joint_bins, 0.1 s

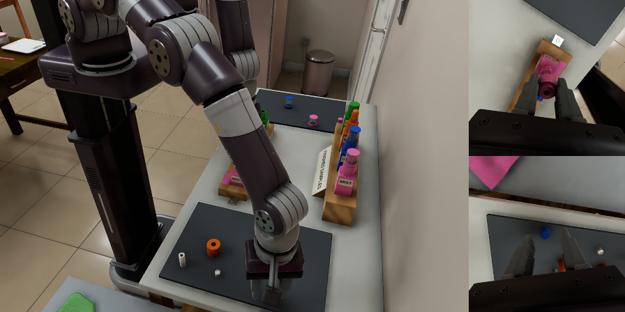R joints 29 64 37 37 0 41 -138, 494 -434 53, 0 0 -100, -95 -33 0, 42. L joints -48 63 -7 102 0 22 156, 348 -130 128, 0 0 -100, -95 -31 0, 29. Torso joints 890. Base. Camera 524 -780 646, -22 75 -62, 96 29 1

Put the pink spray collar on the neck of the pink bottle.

128 128 128 128 128 128 128 113 128 129 128 127 128 127 128 53 128 128 128 128
